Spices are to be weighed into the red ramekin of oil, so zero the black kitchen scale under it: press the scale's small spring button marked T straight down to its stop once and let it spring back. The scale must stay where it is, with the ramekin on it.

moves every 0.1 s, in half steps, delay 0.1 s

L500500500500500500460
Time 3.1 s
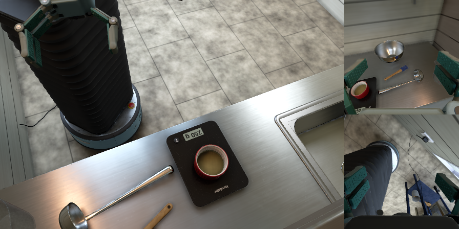C561 R309626434500600500411500545120e309536484 L464585321518529406402505483120e508591388

L502506500504500498460
L508516501510498499460e505480510
L516534499518494496460
L524554500529490492460
L530566503533488493460e498478504
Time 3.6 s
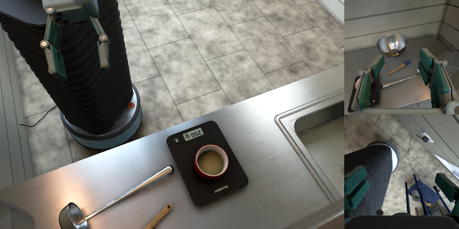C561 R309626434500600500411500545120e310536484 L466591321521538410402510481060e509588390

L530570505535488491460e496490498
L532576505535488491466e496480498
L534578507535488489500e494472497
L535580509535488487500e491472493
L535584511535486487500
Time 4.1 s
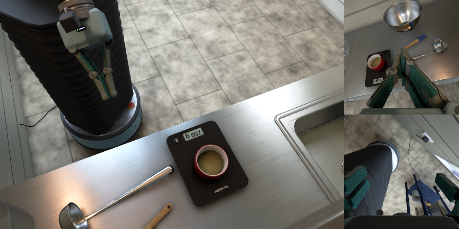C561 R309626434500600500411500545120e310536484 L475611322536561430407526475000e508582390

L537588513533486487500
L537590513533488487500
L541594516535490487500
L541596518535490489500
L539592515533492491500
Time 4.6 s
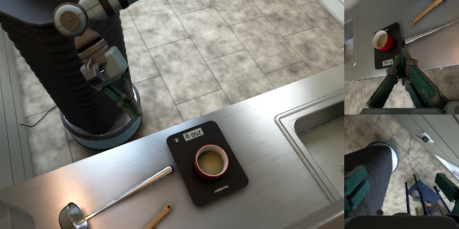C561 R309626434500600500411500545120e309536484 L486637325552574456414546476000e503577385

L533576513527494492500
L523554510519496494500
L513534507510498497500
L506516504506500501500
hold
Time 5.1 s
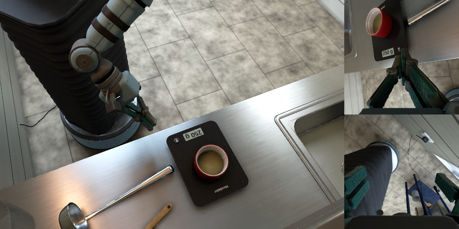C561 R309626434500600500411500545120e309536484 L493653328558577473419556482000e495574376

hold
hold
L502500498
L517506491
L533512485
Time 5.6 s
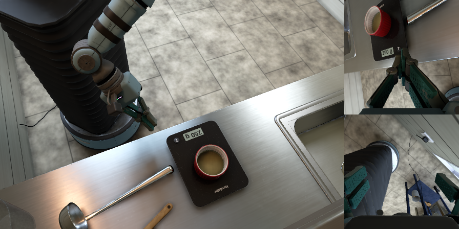C561 R309626434500600500411500545120e309536484 L495654327558577473418555483000e497576377

L548518480
L554524477
L554528477
L550532476498500498500
L534536483
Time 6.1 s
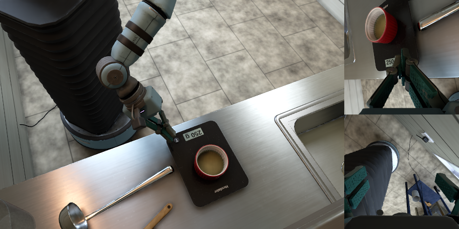C561 R309626434500600500411500545120e309536484 L508660322558578474418555482000e502584380

L519536490
L509530493
L500522496
L498518500
L500514502
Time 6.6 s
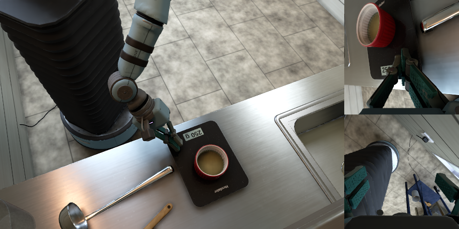C561 R309626434500600500411500545120e309536484 L511669319559577474419556482000e496583374

L500512500
L500512500
L500512500
hold
hold
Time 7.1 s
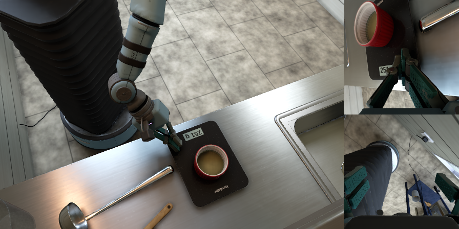C561 R308626434500600500411500545120e309536484 L511670319559576473419556482000e494582372

L502500500
L502484500
L502464500
L496446502500500500540
L481436510500500500540
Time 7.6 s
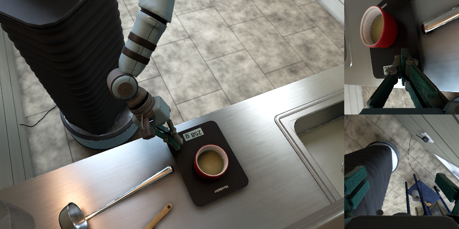C561 R309626433500600500411500545120e309536484 L511664319558577473419555483000e499584377

L466428517500500500540
L458436523500500498540
L454446524500498498540
L460462521500498498540
L471476516500498498540
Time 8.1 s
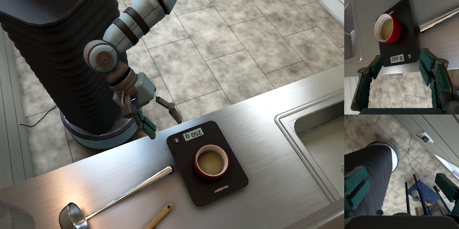C561 R309626434500600500411500545120e310535484 L501647324558577473418555482079e504585384

L483488511502500500532
hold
hold
hold
hold
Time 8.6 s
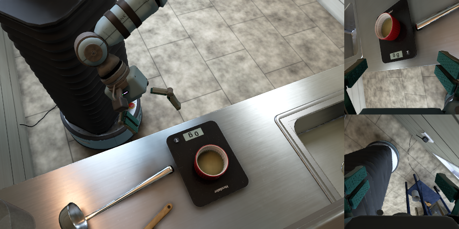C561 R309626434500600500411500545120e309536484 L498645326558577473419555483120e503580383

L500500500
hold
hold
hold
hold
hold
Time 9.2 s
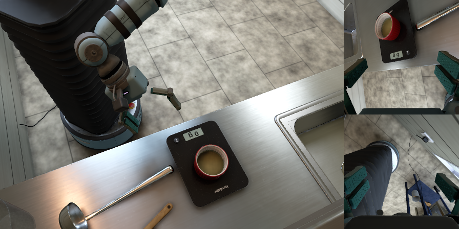C561 R309626434500600500411500545120e309536484 L498645326558577473419555483120e503580383

hold
hold
hold
hold
hold
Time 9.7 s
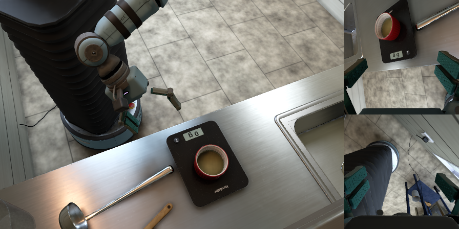C561 R309626434500600500411500545120e309536484 L498645326558577473419555483120e503580383

done
